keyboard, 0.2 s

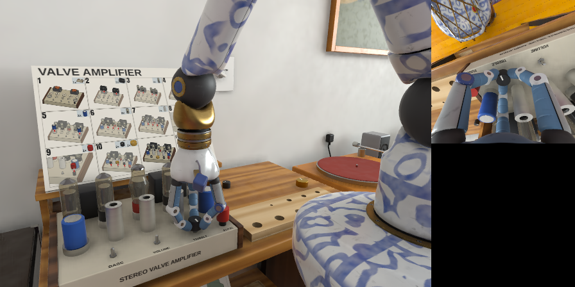R -37 272 465, 0 100 0, -94 0 35, 18, tips 0 -17 145, 14 8 145, -15 9 146. Base. Camera 1151, 0 25 97, 100 -1 0

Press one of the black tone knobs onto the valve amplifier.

> f8 x15
